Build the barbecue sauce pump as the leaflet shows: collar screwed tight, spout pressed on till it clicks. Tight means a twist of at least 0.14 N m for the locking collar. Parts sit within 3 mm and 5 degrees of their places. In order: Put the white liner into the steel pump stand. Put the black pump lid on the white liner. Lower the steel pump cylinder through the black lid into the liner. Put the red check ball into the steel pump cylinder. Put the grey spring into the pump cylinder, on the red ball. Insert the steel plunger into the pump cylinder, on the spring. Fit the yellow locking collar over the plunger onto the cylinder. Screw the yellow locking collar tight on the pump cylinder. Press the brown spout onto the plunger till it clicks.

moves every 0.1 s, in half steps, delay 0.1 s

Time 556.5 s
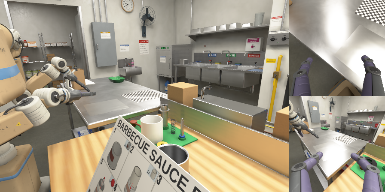C516 R427549444524520595597500476075t500454646i500545646e380554333 L388564535521583551592500462126t500575646i500426647e332553469

B497501431
B498501437
B498502444
B498501453
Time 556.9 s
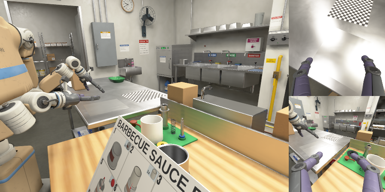C516 R437549428543520588590500456075t500454646i500545646e367554330 L416564525532583546582500443126t500575646i500426647e348553472

B499501461
B499501472
B499500481
B500500490
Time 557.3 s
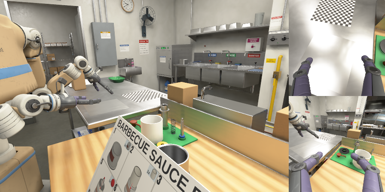C516 R440549419553520582584500446075t500454646i500545646e359554329 L432564517537583542575500434126t500575646i500426647e358553473

B500500493
B500501487
B500501475
B500502463
